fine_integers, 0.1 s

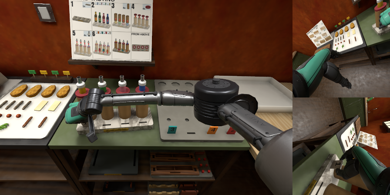R 598 45 75, 51 -19 -84, 25 97 -7, 18, tips 14 24 124, 15 68 125, 6 45 63, -10 43 56, -22 42 51. L 430 369 242, 0 0 -100, -100 0 0, 96, tips 15 12 123, 21 -106 124, 4 -106 125, -13 -107 122, -28 -104 102. Base. Head -22 33. Camera 125 -33 537, 72 -31 -62, -37 -93 4
59788,4515,7452,2931,25640,-1875,1760,1449,2387,12407,1490,6801,12522,616,4493,6299,-1005,4317,5570,-2184,4165,5095,43040,36931,24175,-22207,22221,-11,9600,1506,1200,12308,2110,-10567,12423,399,-10621,12530,-1254,-10690,12154,-2814,-10437,10222,0,0,0,-3764,5801

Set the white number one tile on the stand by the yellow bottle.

60146,4064,6712,3189,25568,-974,205,1640,4345,11902,1765,4970,12007,618,4498,6297,-1018,4345,5549,-2131,4108,5173,43079,36926,24169,-22208,22222,-8,9600,1505,1199,12309,2110,-10567,12423,399,-10621,12530,-1255,-10690,12154,-2815,-10437,10222,-14,7,1,-3736,5777
